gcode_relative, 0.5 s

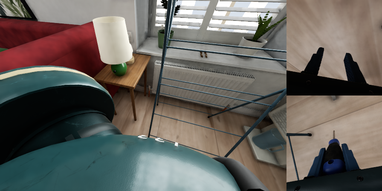R 343 -307 259, 30 -36 -88, -92 -36 -16, 32. L 121 347 103, 30 -8 -95, 25 97 -1, 45. Base. Head 42 48. Camera 88 53 995, 50 45 -74, 67 -74 0

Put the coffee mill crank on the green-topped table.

T1 G91 G1 X0.0 Y0.0 Z0.0 A0.0 B0.0 C0.0 S0.0
M100 (base) -0.2 70.0 -1.1
